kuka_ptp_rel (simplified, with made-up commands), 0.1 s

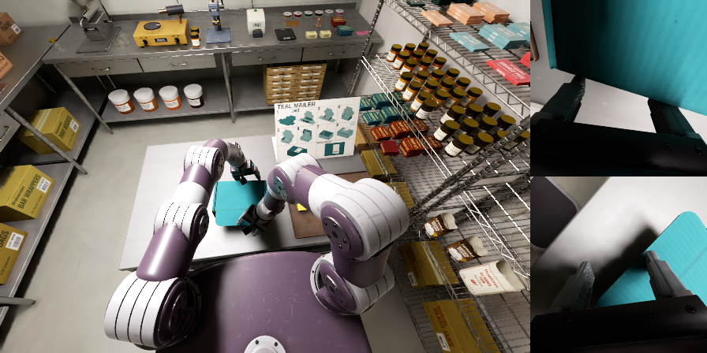R joints -22 22 86 62 94 23 -35, 333 16 71, 4 43 -90, 57 73 38, 70. L joints -16 92 -15 62 22 37 -6, 570 -14 60, 3 -25 -97, 9 97 -24, 84. Torso joints 923. Base. Head -8 56. Camera 13 -11 907, 55 -8 -83, -14 -99 0

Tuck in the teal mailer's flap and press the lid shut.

R: PTP_REL {A1 0.38, A2 1.93, A3 -0.72, A4 -1.05, A5 0.58, A6 0.26, A7 -2.22}
R: GRIP(70.5)
L: PTP_REL {A1 0.00, A2 -0.85, A3 1.06, A4 -0.16, A5 0.03, A6 -0.05, A7 -0.04}
SET_torso({t1 -1.6})
